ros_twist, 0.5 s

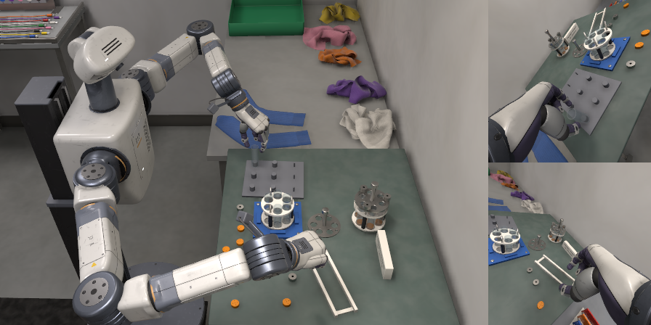R 559 -375 183, 0 30 -95, 82 55 18, 21, tips 15 22 125, 15 71 126, 7 44 74, -10 40 66, -22 39 59. L 438 146 88, 0 0 -100, -87 50 0, 23, tips 15 -20 124, 15 -73 125, 6 -44 74, -10 -40 66, -21 -39 60. Camera 495 -1082 1069, -6 76 -65, 100 4 -4

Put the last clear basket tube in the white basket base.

right_twist: {linear: {x: 0.000, y: 0.000, z: 0.000}, angular: {x: 0.00, y: 0.00, z: 0.00}}
right_gripper: {position: 0.020}
right_thumb: {thumb_x: 0.000, thumb_y: 0.000, thumb_z: 0.000}
right_index: {index_x: 0.000, index_y: 0.000, index_z: 0.000}
right_middle: {middle_x: 0.000, middle_y: 0.000, middle_z: 0.000}
right_ring: {ring_x: 0.000, ring_y: 0.000, ring_z: 0.000}
right_little: {little_x: 0.000, little_y: 0.000, little_z: 0.000}
left_twist: {linear: {x: -0.001, y: 0.001, z: -0.003}, angular: {x: 0.00, y: 0.00, z: 0.00}}
left_gripper: {position: 0.017}
left_thumb: {thumb_x: 0.000, thumb_y: -0.010, thumb_z: 0.000}
left_index: {index_x: 0.000, index_y: 0.010, index_z: 0.000}
left_middle: {middle_x: 0.000, middle_y: 0.000, middle_z: 0.000}
left_ring: {ring_x: 0.000, ring_y: 0.000, ring_z: 0.000}
left_little: {little_x: 0.000, little_y: 0.000, little_z: 0.000}
